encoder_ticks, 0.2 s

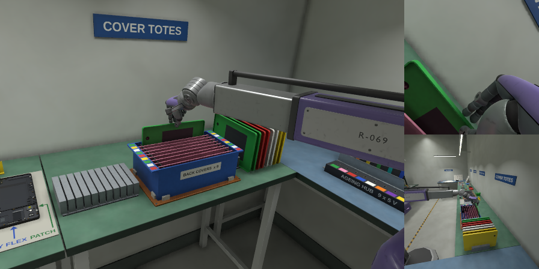R joints -12 86 200 -33 -37 24, 880 108 182, 29 -24 -93, 96 3 29, 12, tips 15 34 122, 23 62 123, 7 61 123, -8 31 78, -18 32 70. Torso joints 691. Base. Camera 50 597 539, 74 -55 -38, -57 -82 9
1916,3023,200,1674,1625,2325,12,15,34,122,23,62,123,7,61,123,-8,31,78,-18,32,70,691,0,0,2048

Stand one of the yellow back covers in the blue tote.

1929,3047,196,1641,1565,2393,10,15,35,122,23,61,123,7,60,123,-8,31,78,-18,32,70,691,0,0,2048
